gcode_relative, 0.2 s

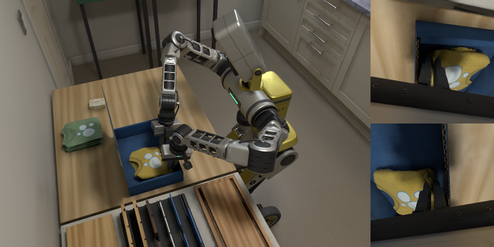R 450 48 40, 21 17 -96, -98 -4 -22, 7. L 450 152 40, 21 -18 -96, 97 -8 22, 7. Base. Camera 628 894 1052, -22 -66 -71, -94 33 -2

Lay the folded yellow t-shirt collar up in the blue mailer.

T1 G91 G1 X3.0 Y0.5 Z-1.0 A0.0 B0.0 C0.0 S13.1
T2 G91 G1 X3.1 Y0.1 Z-1.0 A0.0 B0.0 C0.0 S13.7
